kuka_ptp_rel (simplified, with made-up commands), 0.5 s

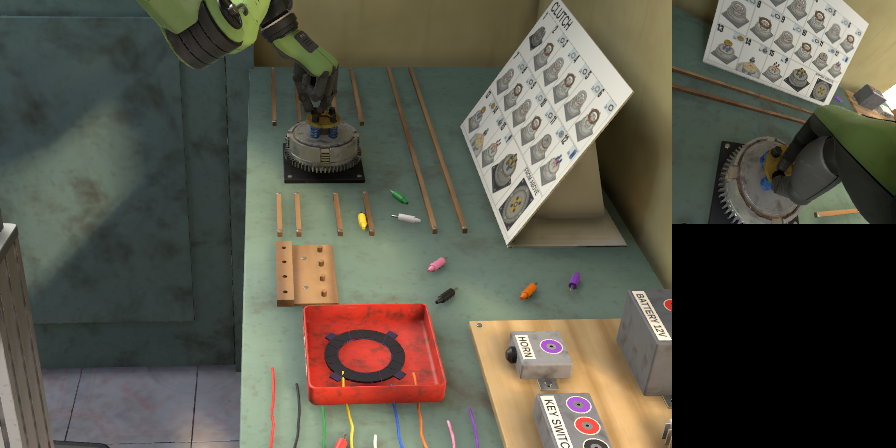R joints 4 35 83 -98 104, 378 -505 107, 1 1 -100, -35 -94 -1, 0, tips 15 36 124, 16 57 125, 7 45 63, -10 43 56. Torso joints 918. Base. Camera -1148 -604 814, 85 3 -53, 5 -100 3

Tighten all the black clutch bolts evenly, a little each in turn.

PTP_REL {A1 11.52, A2 -3.63, A3 -15.29, A4 -11.21, A5 33.59}
SET_thumb({thumb_x 0.0, thumb_y -0.5, thumb_z 0.0})
SET_index({index_x 0.2, index_y -1.1, index_z -0.6})
